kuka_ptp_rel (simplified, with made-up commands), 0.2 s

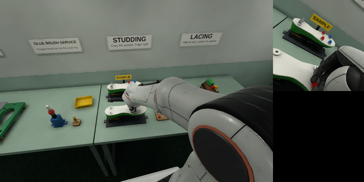R joints -10 -6 136 -51 26 58, 531 46 140, 0 1 -100, 96 -28 0, 0, tips 19 55 175, 35 80 178, 9 70 175, -14 61 80, -31 60 72. Torso joints 538. Base. Camera 22 138 761, 73 -17 -67, -22 -97 0

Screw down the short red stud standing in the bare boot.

PTP_REL {A1 -4.32, A2 2.14, A3 -2.28, A4 -8.16, A5 11.60, A6 15.04}
